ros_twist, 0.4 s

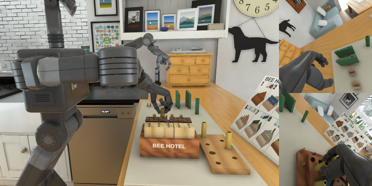R 443 6 134, 13 0 -99, 96 24 12, 12, tips 15 32 124, 21 60 127, 5 59 126, -10 40 66, -21 39 60. L 470 498 265, 1 0 -100, -94 -34 0, 44, tips 15 -17 125, 24 -76 126, 6 -76 125, -10 -40 67, -21 -39 60. Base. Camera 408 -805 404, -8 97 -23, 100 7 -2

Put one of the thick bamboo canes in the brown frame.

right_twist: {linear: {x: 0.000, y: -0.001, z: -0.025}, angular: {x: 0.00, y: 0.00, z: 0.00}}
right_gripper: {position: 0.000}
right_thumb: {thumb_x: 0.000, thumb_y: 0.000, thumb_z: 0.000}
right_index: {index_x: 0.000, index_y: 0.000, index_z: 0.000}
right_middle: {middle_x: 0.000, middle_y: 0.000, middle_z: 0.000}
right_ring: {ring_x: 0.000, ring_y: 0.000, ring_z: 0.000}
right_little: {little_x: 0.000, little_y: 0.000, little_z: 0.000}
left_twist: {linear: {x: 0.000, y: 0.000, z: 0.000}, angular: {x: 0.00, y: 0.00, z: 0.00}}
left_gripper: {position: 0.044}
left_thumb: {thumb_x: 0.000, thumb_y: 0.000, thumb_z: 0.000}
left_index: {index_x: 0.000, index_y: 0.000, index_z: 0.000}
left_middle: {middle_x: 0.000, middle_y: 0.000, middle_z: 0.000}
left_ring: {ring_x: 0.000, ring_y: 0.000, ring_z: 0.000}
left_little: {little_x: 0.000, little_y: 0.000, little_z: 0.000}
cmd_vel: {linear: {x: 0.000, y: 0.000}, angular: {z: 0.000}}
